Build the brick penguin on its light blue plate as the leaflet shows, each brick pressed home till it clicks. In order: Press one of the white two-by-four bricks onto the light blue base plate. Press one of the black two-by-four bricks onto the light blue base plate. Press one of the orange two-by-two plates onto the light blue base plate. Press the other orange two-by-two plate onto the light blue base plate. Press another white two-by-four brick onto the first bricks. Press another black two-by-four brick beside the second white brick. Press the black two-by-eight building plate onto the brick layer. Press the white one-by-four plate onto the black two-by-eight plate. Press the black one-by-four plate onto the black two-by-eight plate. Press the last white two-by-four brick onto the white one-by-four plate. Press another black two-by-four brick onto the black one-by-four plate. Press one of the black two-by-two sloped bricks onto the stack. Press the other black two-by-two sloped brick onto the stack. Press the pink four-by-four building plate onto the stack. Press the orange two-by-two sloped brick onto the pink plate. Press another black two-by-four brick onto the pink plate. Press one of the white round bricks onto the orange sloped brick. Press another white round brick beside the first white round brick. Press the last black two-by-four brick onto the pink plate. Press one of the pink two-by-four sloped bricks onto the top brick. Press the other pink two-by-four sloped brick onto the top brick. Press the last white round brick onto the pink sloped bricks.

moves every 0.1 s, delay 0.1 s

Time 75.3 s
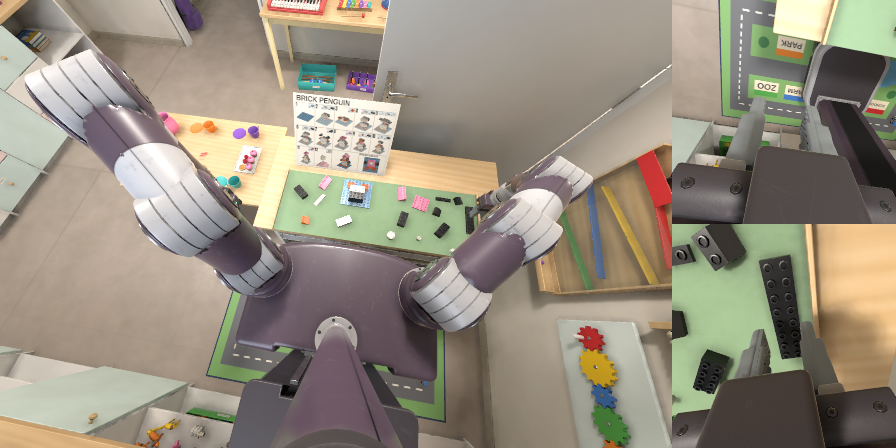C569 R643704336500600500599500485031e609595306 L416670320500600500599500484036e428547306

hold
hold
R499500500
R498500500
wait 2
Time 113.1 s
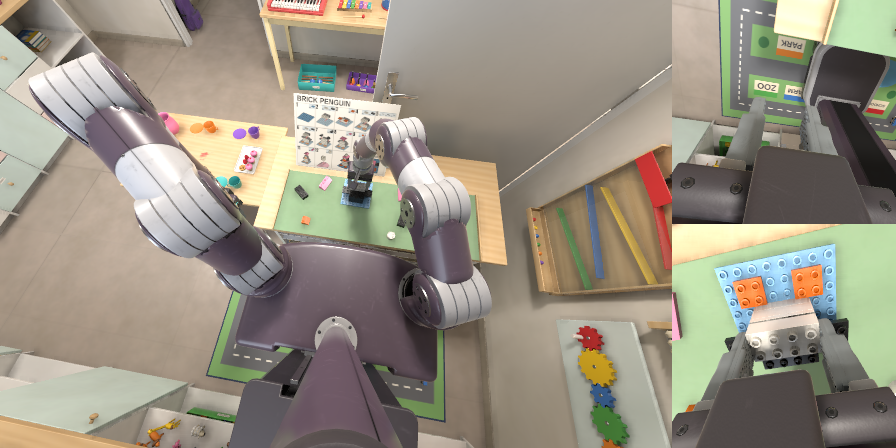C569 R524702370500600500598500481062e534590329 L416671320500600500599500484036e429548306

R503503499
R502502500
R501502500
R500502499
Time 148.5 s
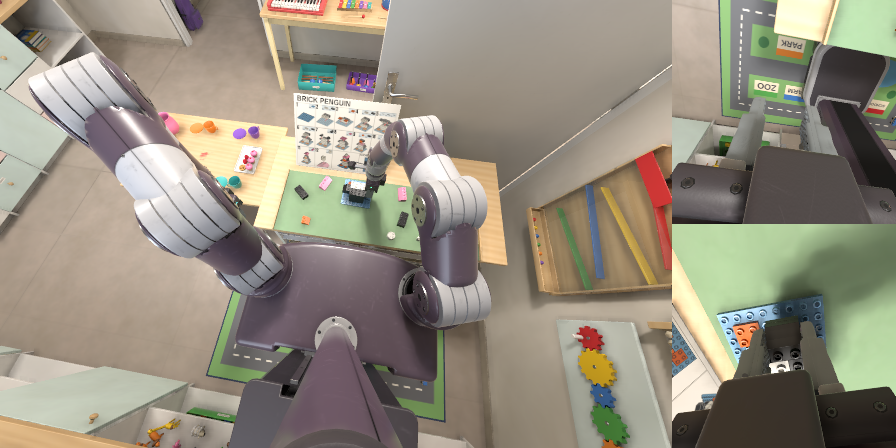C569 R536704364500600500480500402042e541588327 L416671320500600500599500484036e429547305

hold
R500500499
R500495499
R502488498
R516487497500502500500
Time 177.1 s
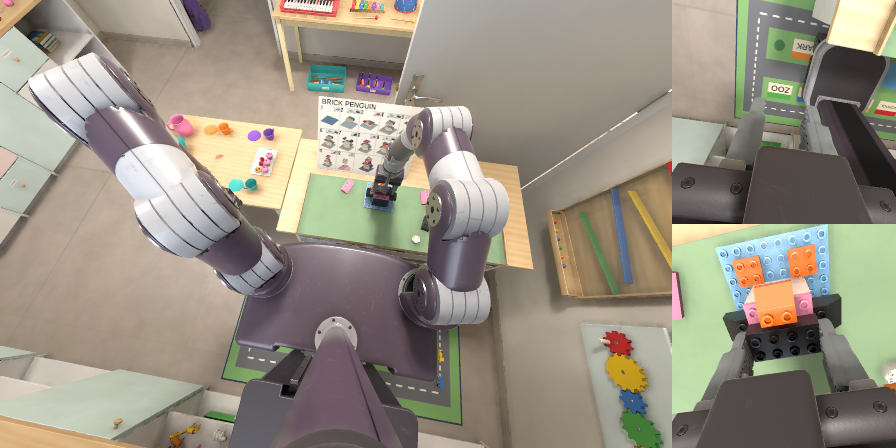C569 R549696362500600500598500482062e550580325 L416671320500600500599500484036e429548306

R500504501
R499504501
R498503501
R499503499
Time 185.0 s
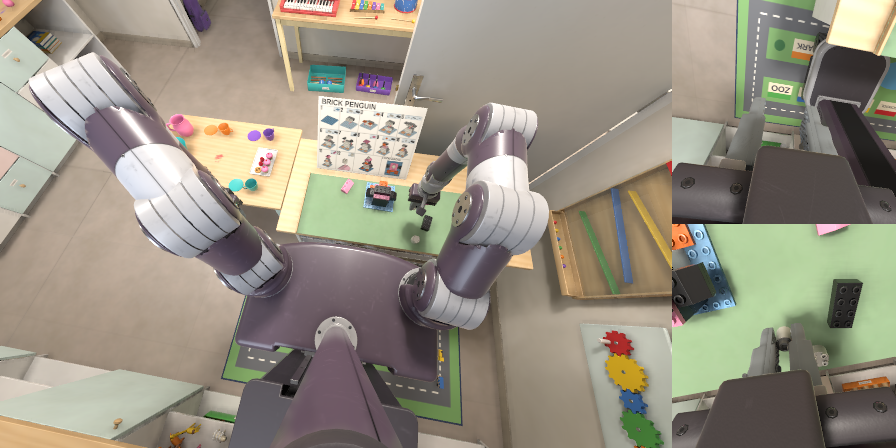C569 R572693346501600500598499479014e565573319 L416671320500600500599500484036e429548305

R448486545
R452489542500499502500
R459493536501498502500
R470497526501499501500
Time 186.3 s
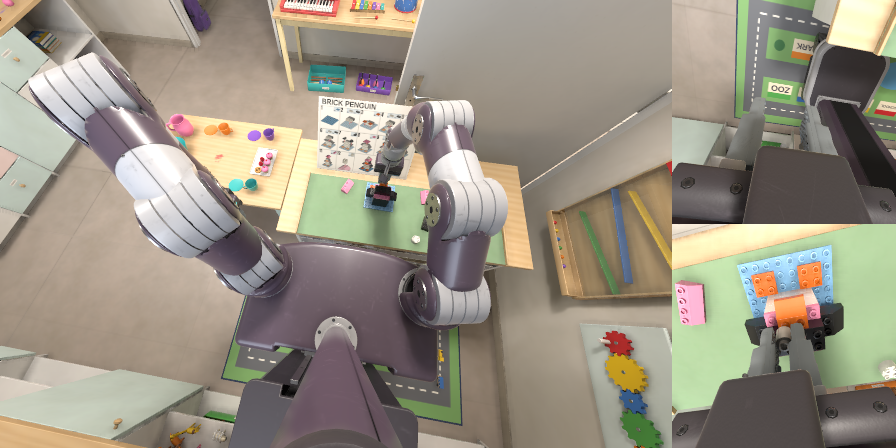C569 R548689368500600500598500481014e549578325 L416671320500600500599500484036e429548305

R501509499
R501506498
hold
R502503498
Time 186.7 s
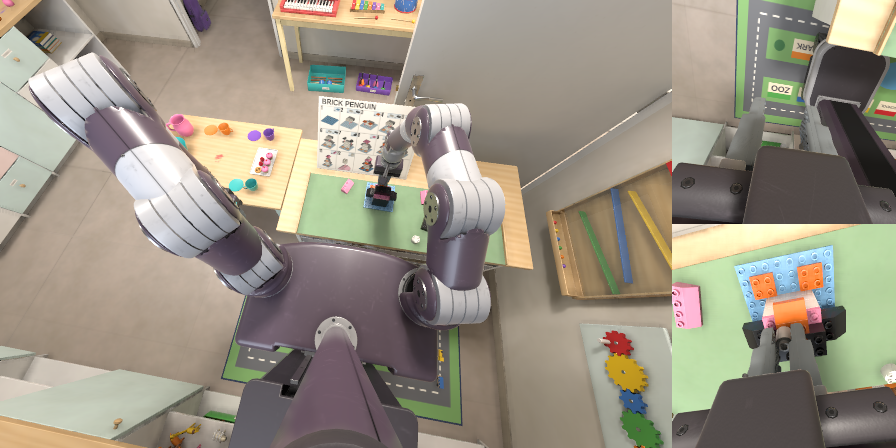C569 R548691368500600500598500481014e549579326 L416671320500600500599500484036e429548306

hold
R502503500
R500503500
R499502499
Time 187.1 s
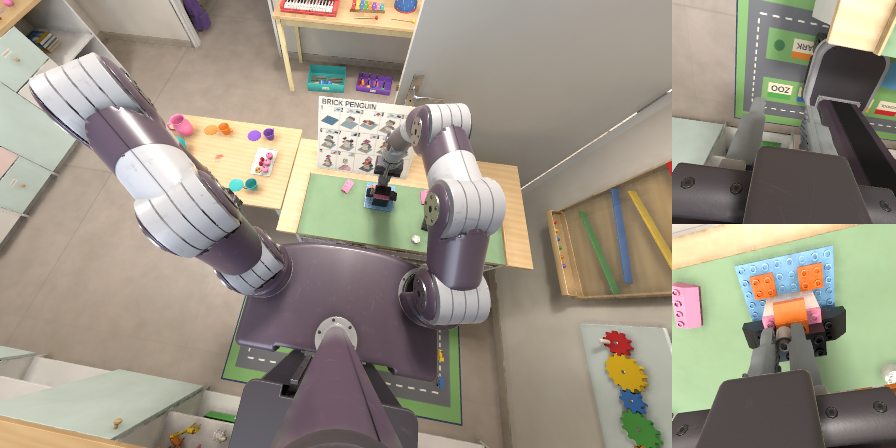C569 R548691368500600500598500481014e549579326 L416671320500600500599500484036e429548306

R499501498
R500501497
R502501497
R502504497
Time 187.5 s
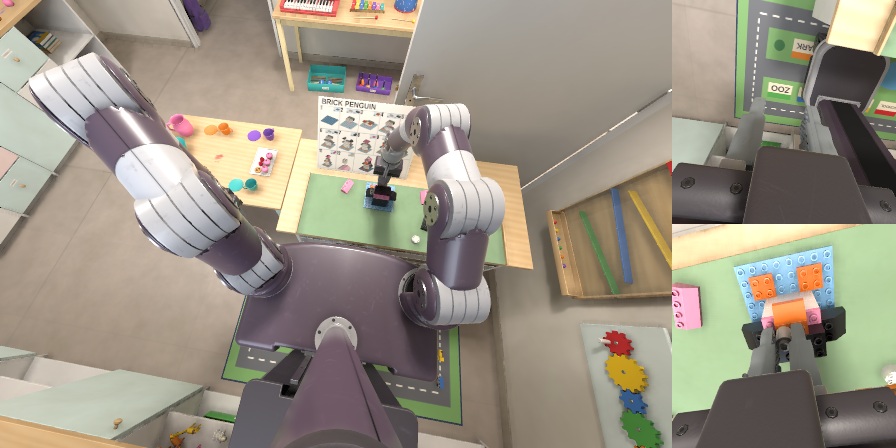C569 R548691368500600500598500481014e549579325 L416671320500600500599500484036e429547305

R501507498
R500509498
R500509497499500500500
hold
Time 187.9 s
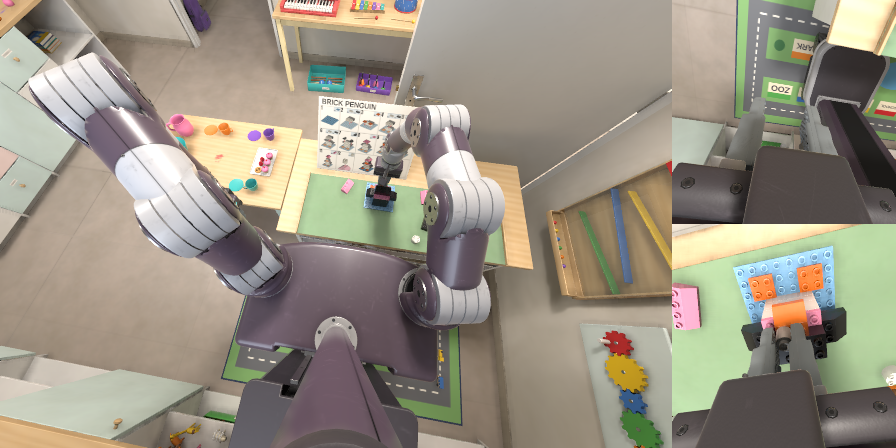C569 R548692368500600500598500481014e549580326 L416671320500600500599500484036e429548306

hold
R501506498
R501503499
R500502499500500500500
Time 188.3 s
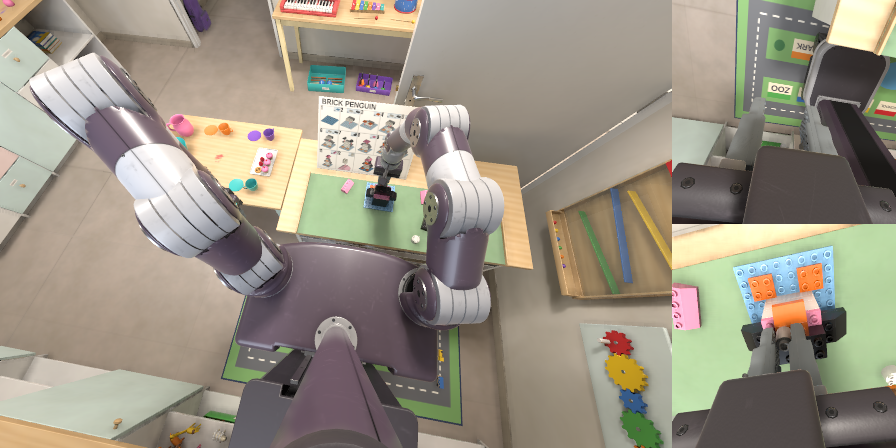C569 R548692368500600500598500481014e549580326 L416671320500600500599500484036e429548306

hold
hold
R501501499
hold
hold
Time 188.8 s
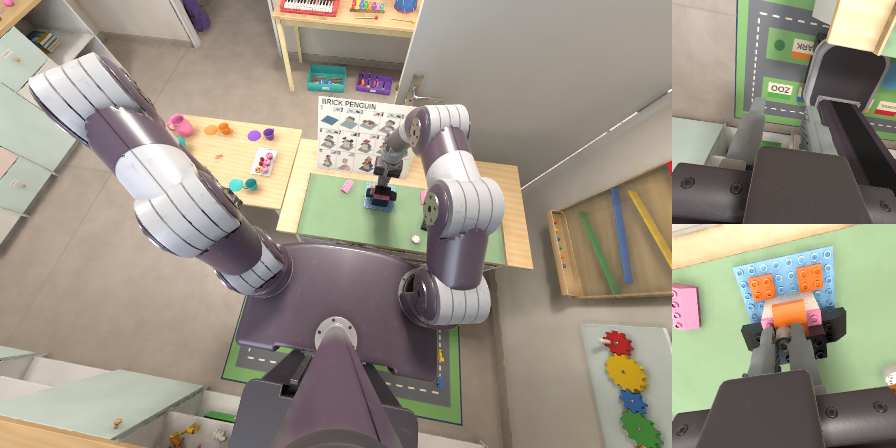C569 R548692368500600500598500481014e549580326 L416671320500600500599500484036e429547305

hold
R500501499500500500511
hold
R501500499
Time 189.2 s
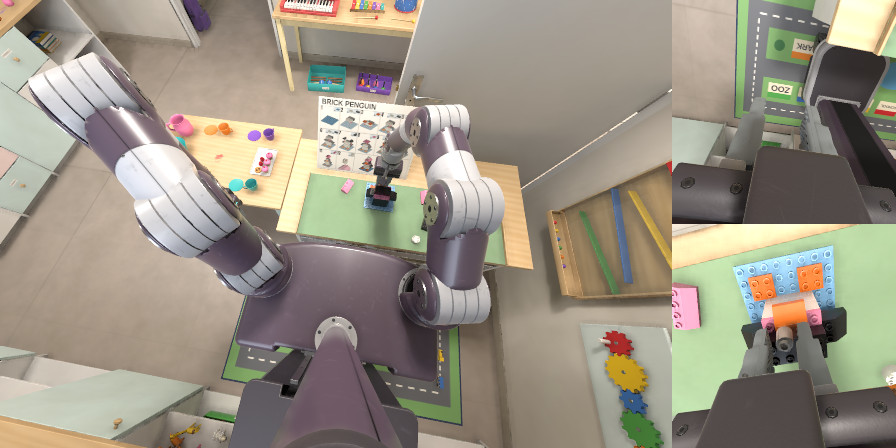C569 R548692368500600500598500481025e549580326 L416671320500600500599500484036e429547305

R501492499
R502484498
R513482490500499500500
R529486478500498500508
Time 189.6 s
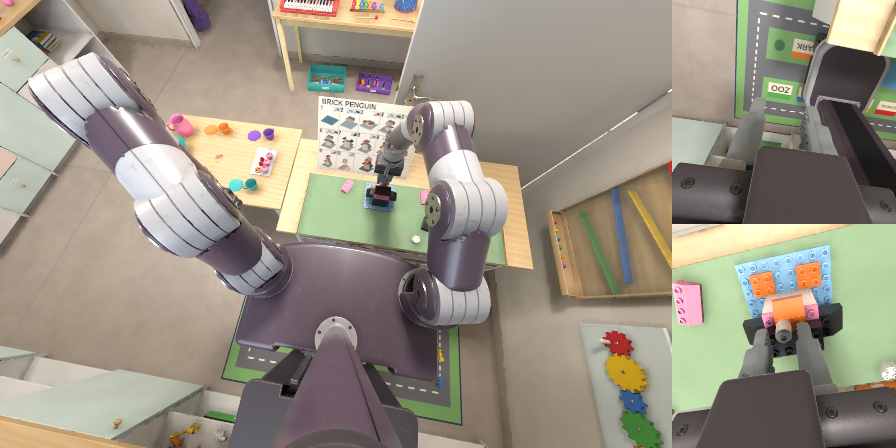C569 R550687366500600500598500482025e550575324 L416671320500600500599500484036e429547305

R543496468500497501500
R550506463500497500500
R553512461500497500500
R553514460500497500500
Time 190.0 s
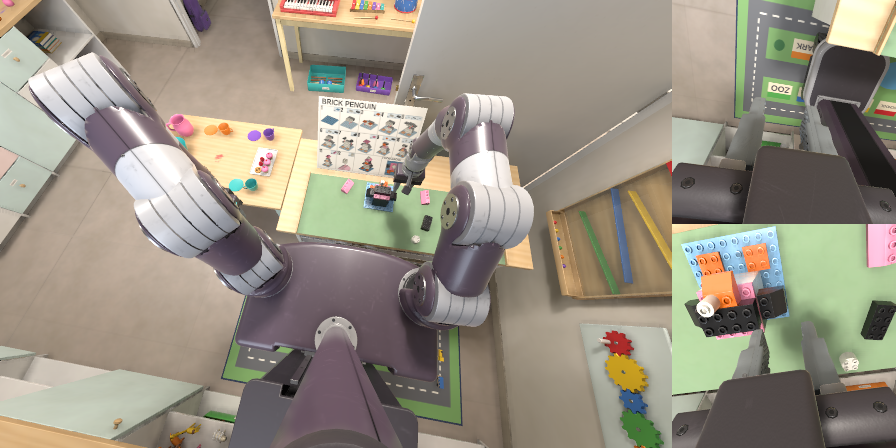C569 R568687353499600501599501486033e563570319 L416671320500600500599500484036e429547305

R552514460500497499500
R552513460499497499500
R552513460499497499500
R553513460500497499500
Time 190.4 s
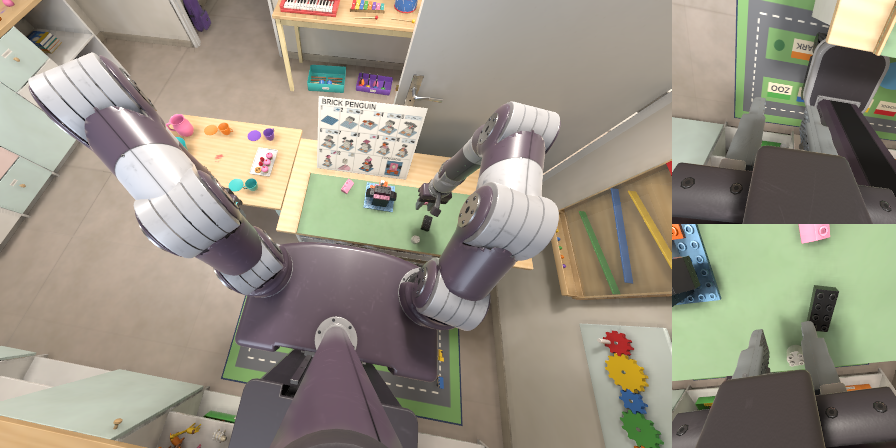C569 R592693334499600500600501491033e579571313 L416671320500600500599500484036e429548305

R553513460500497499500
R553513461500497499500
R553514461499497499500
R552514460499497499500
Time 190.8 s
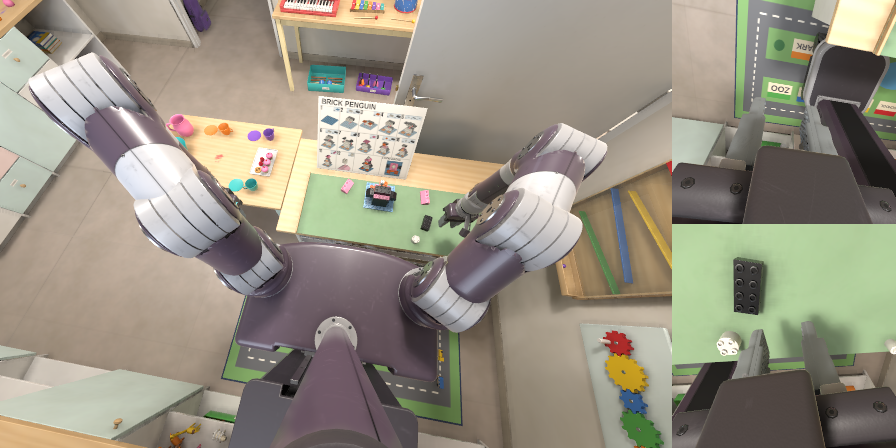C569 R611698320499600501600501495033e596575303 L416671320500600500599500484036e429548306

R553513461500497499500
R553513461500497499500
R548512463500497499500
R543511468499497499500
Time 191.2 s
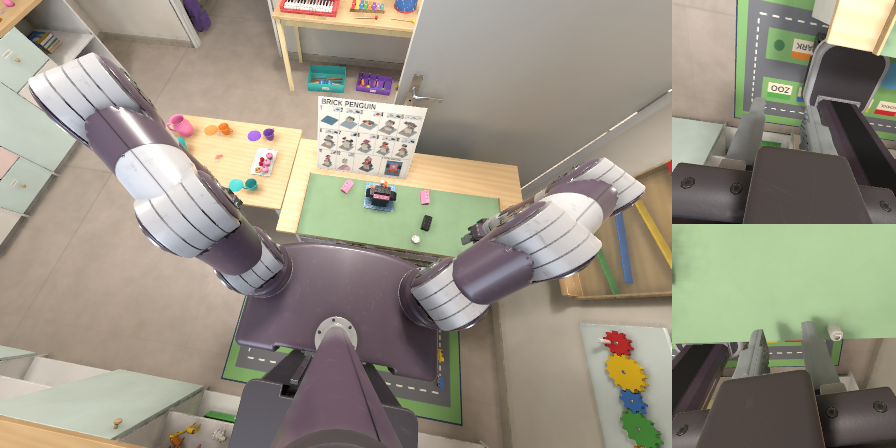C569 R632703305498600501600502499033e610581291 L416671320500600500599500484036e428548306

R533508476
R522506483
R511504491
hold
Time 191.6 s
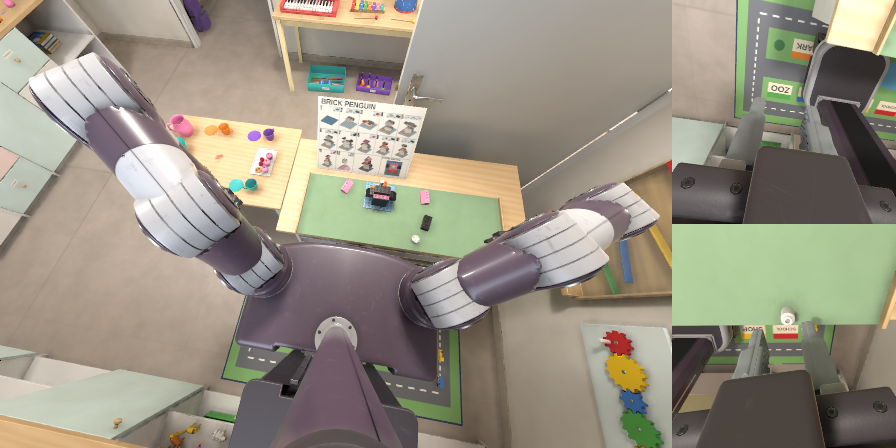C569 R642705297499600500600501501033e615585285 L416671320500600500599500484036e428548306

R500500499500500499500
R500500499
hold
R500502499
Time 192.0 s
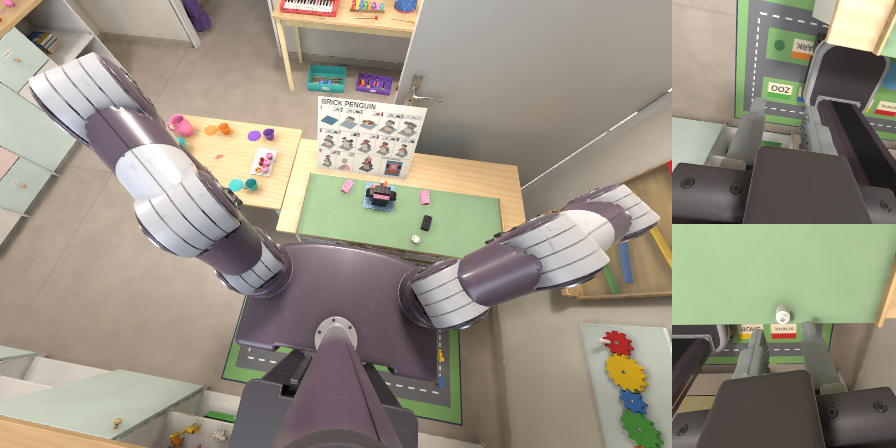C569 R642705297500600500600500501033e615585285 L416671320500600500599500484036e428548306

R499508499
R499517499
R499522499
R500522499
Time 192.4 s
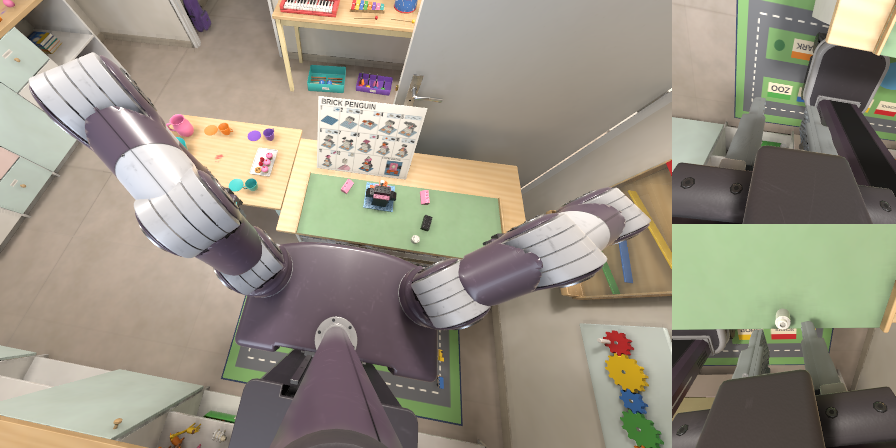C569 R642711297499600500600501501033e616590285 L416671320500600500599500484036e428548306

R500517499
R499511499
R499505499
hold
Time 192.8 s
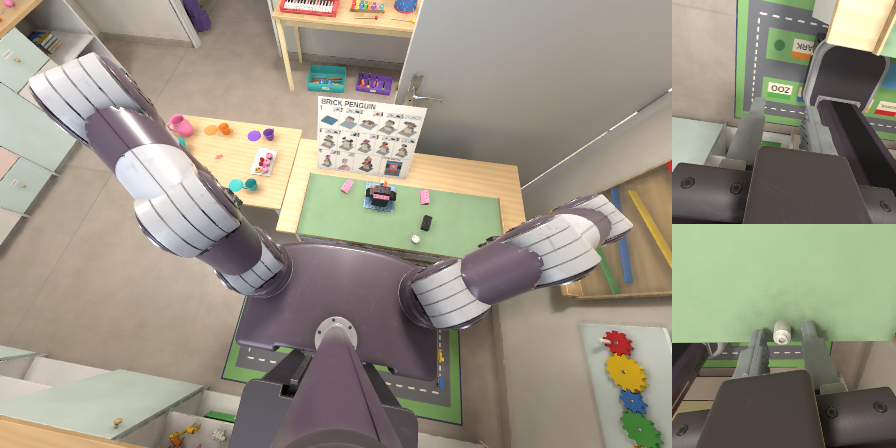C569 R642716297499600500600501501033e617595285 L416671320500600500599500484036e428548306

hold
R500501499500500500467
hold
hold
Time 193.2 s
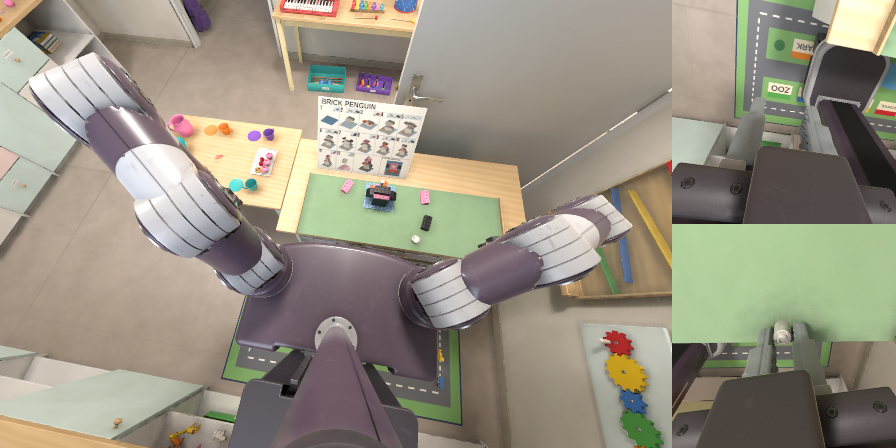C569 R642716297499600500600501501014e617595285 L416671320500600500599500484036e428548306

hold
R499500500
hold
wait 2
R497490501500496499500
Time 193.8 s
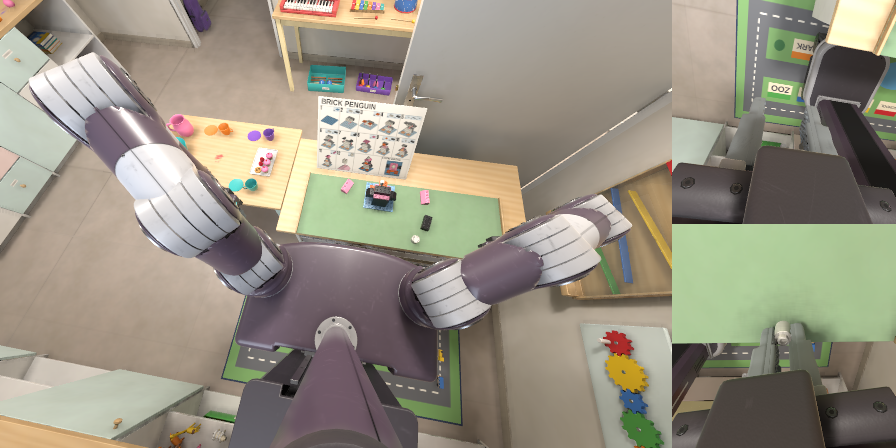C569 R642716297499600500600501501014e617595285 L416671320500600500599500484036e428548306

R492479505500491499500
R478472516500485500500
R462473528500481501500
R452478537500478501500
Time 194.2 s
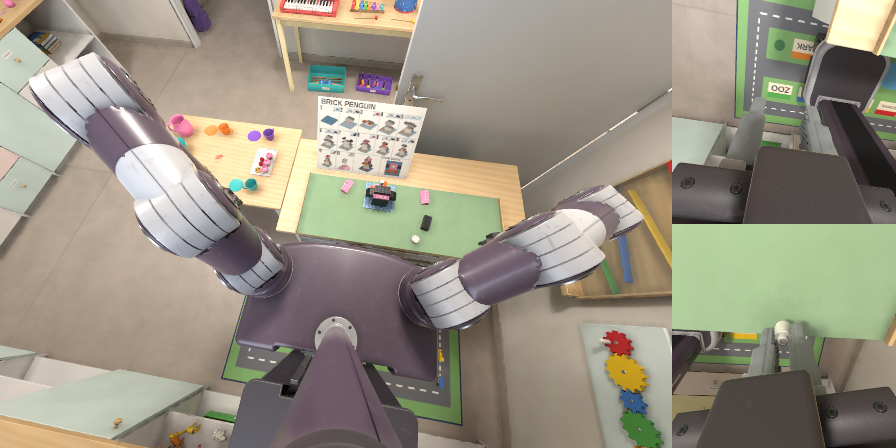C569 R636707302501600500599499516014e611584291 L416671320500600500599500484036e428548306

R447483540500476501500
R446486541500476501500
R446487541501477501500
R446488541501477501500
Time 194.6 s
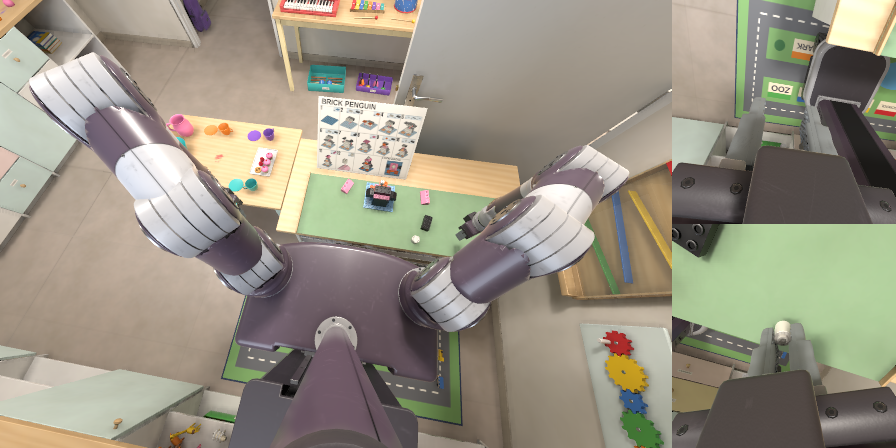C569 R613699320501600500586499551014e596576304 L416671320500600500599500484036e429548305

R446488541500477502500
R446487541500476502500
R446487542501476501500
R446488541501477501500
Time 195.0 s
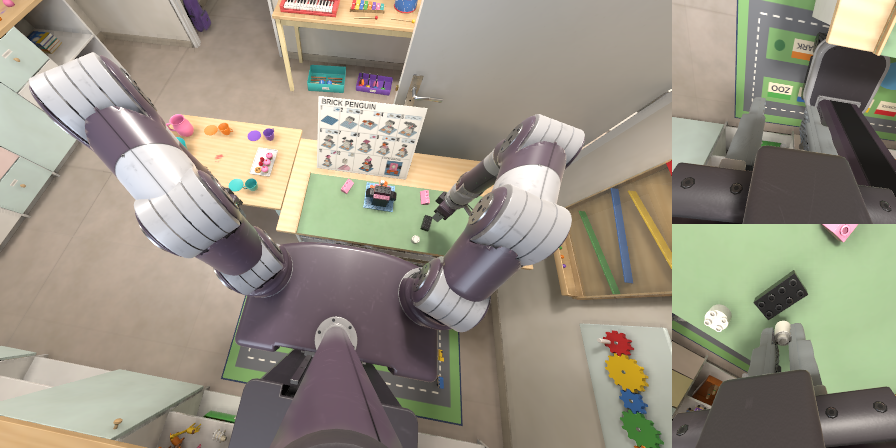C569 R593694336501600500567500574014e578572314 L416671320500600500599500484036e429548305

R446487541500477501500
R447487541500477501500
R447488541500477502500
R450489539501478502500
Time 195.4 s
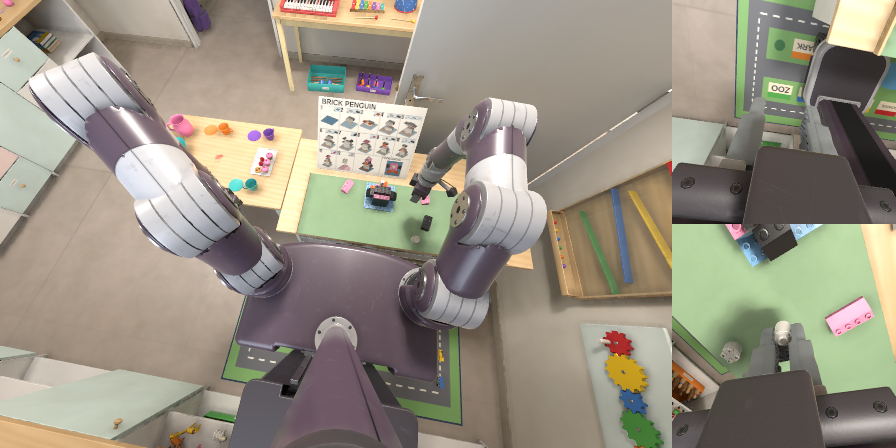C569 R572688353501600499540500592014e562571320 L416671320500600500599500484036e429547305

R457491533501481501500
R468494524501488501500
R479498515
R490501507500499501500
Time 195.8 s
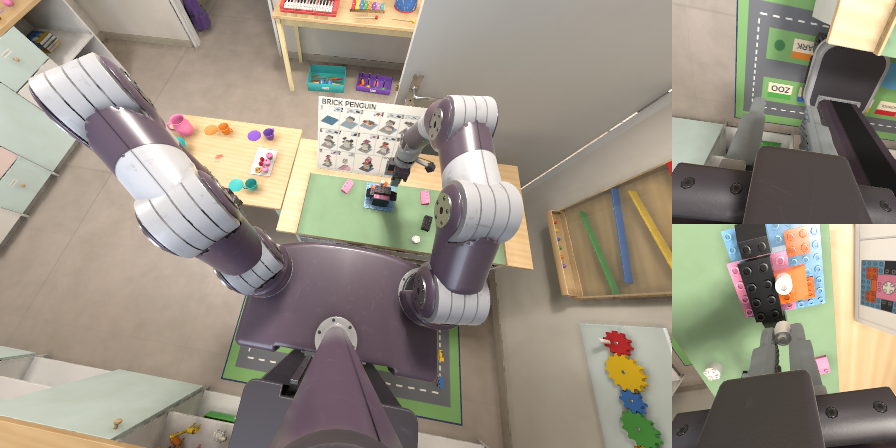C569 R555684366500600500518500598014e553573323 L416671320500600500599500484036e429547305

hold
hold
hold
hold
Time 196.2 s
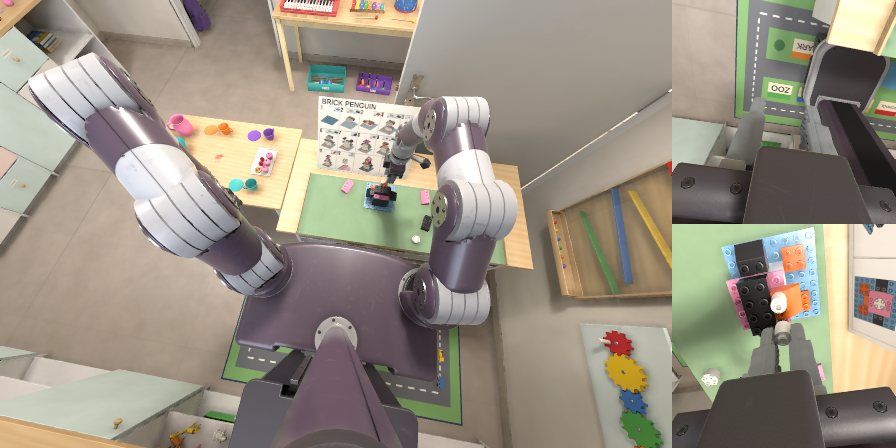C569 R554685367500600500518500598014e553574323 L416671320500600500599500484036e429547305

hold
R501501499
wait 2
R501500499
hold
R501501499
R500504498
R499508498
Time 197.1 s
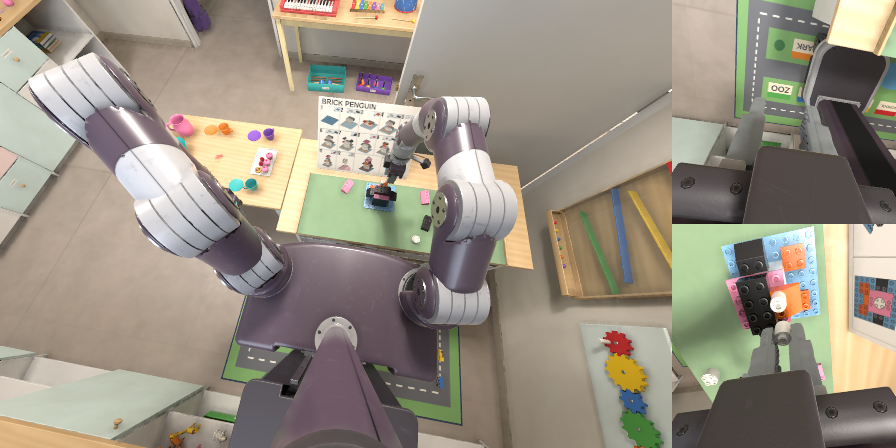C569 R554685367500600500518500598014e553574323 L416671320500600500599500484036e429548305

R499513499
R500515499
R500514500
R499510501
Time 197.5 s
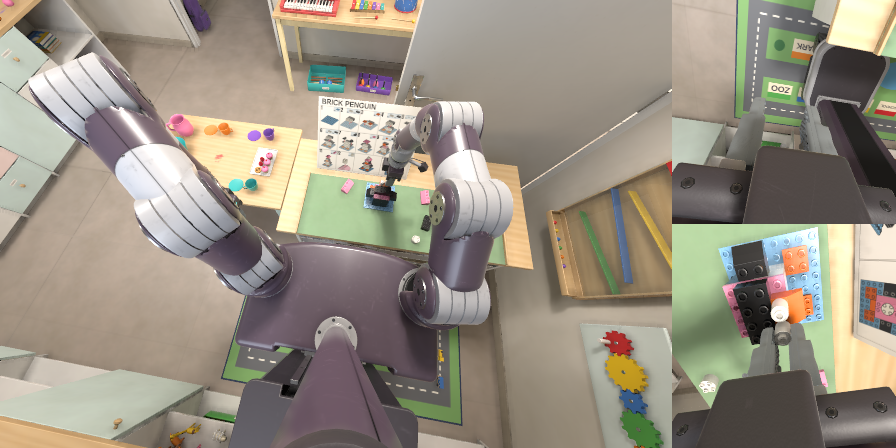C569 R554690367500600500518500598014e553578325 L416671320500600500599500484036e429547305

R499506500
hold
R499504498
R499504497
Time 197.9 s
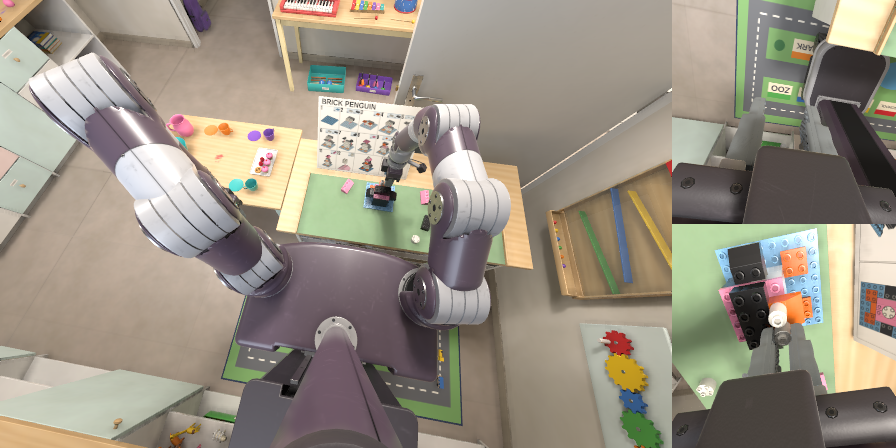C569 R553691368500600500518500598014e552579326 L416671320500600500599500484036e429548306

hold
R499503496
hold
hold
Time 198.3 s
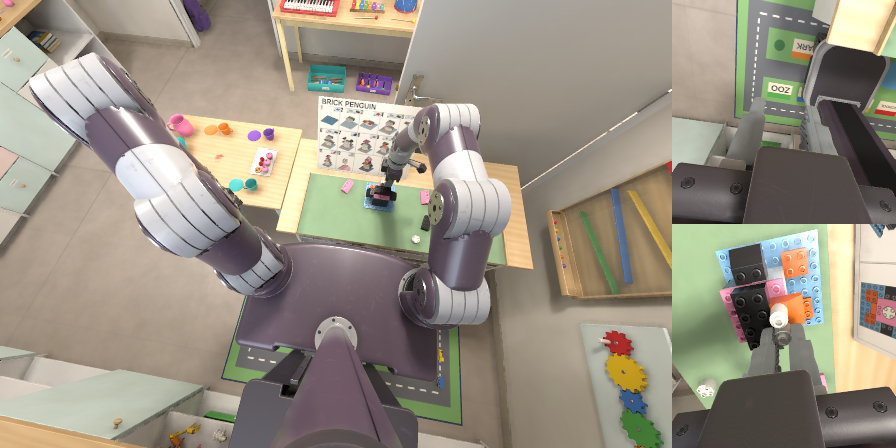C569 R553691367500600500518500598014e552579325 L416671320500600500599500484036e429548305

R501505497
R501507498
R501508497
R501509497499500500500
